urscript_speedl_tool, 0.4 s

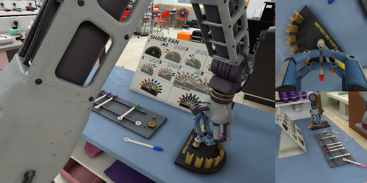R 250 396 437, 0 100 0, -31 0 95, 3, tips 18 -9 130, 18 10 130, -18 10 131, -18 -10 131. Base. Camera 437, 3 48 88, 100 -6 0

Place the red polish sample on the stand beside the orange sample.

speedl(in_tool([0.000, 0.000, 0.020, 0.00, 0.00, 0.00]), a=5)
rq_move(255)
set_thumb([0.000, 0.000, 0.000])
set_index([0.000, 0.000, 0.000])
set_middle([0.000, 0.000, 0.000])
set_ring([0.000, 0.000, 0.000])
set_base([0.000, 0.000, 0.000])
